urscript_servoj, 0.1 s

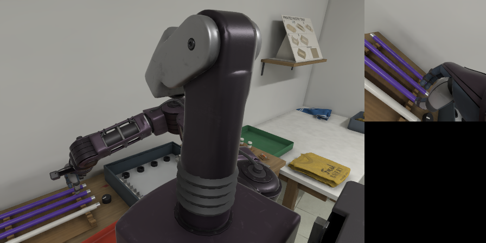R joints 100 26 -110 101 53 -69 93, 567 -37 111, 6 0 -100, 99 -9 6, 24, tips 12 21 104, 20 58 105, 6 58 105, -9 34 55, -18 33 50. Torso joints 657. Base. Camera -77 179 591, 63 -68 -38, -72 -69 4
servoj([1.7386, 0.4456, -1.9185, 1.7617, 0.9291, -1.2115, 1.6186])
rq_move(178)
set_thumb([0.012, 0.021, 0.104])
set_index([0.020, 0.058, 0.105])
set_middle([0.006, 0.058, 0.105])
set_ring([-0.009, 0.034, 0.055])
set_little([-0.018, 0.033, 0.050])
set_torso([0.657])
set_base([0.000, 0.000, 0.0000])

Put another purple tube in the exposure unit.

servoj([1.7159, 0.2765, -1.9277, 1.5854, 0.9489, -1.1945, 1.6247])
rq_move(177)
set_little([-0.017, 0.033, 0.050])
set_base([0.000, 0.000, 0.0001])
